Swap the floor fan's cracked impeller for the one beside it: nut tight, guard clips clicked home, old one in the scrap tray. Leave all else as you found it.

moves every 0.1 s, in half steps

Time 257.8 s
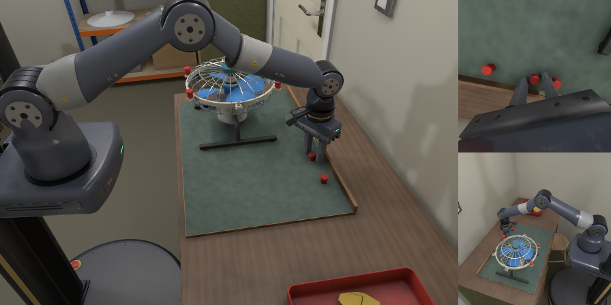C539 R552654434500600500438500579031e479553422

R499506498
hold
hold
R497498499502500499469
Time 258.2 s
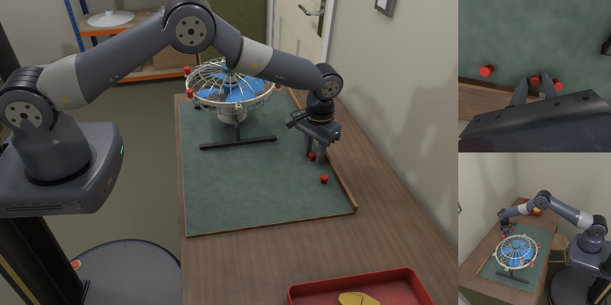C539 R552655434500600500438500579031e479554422

hold
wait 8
R497498499
hold
hold
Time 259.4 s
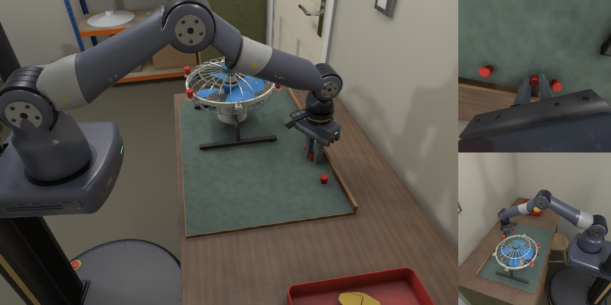C539 R552655434500600500438500579018e479554422

hold
R497480499
R495460503
R490432519
R484416537
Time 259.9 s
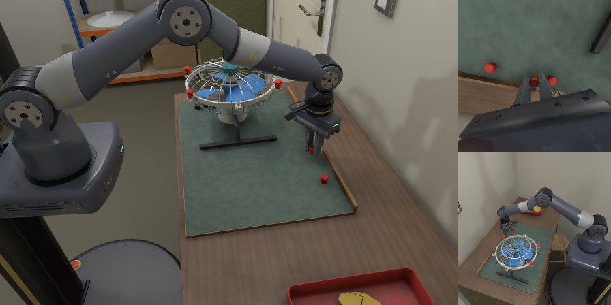C539 R551648435500600500438500579018e477548423

R478408551
R473410559
R472412561
R473414563
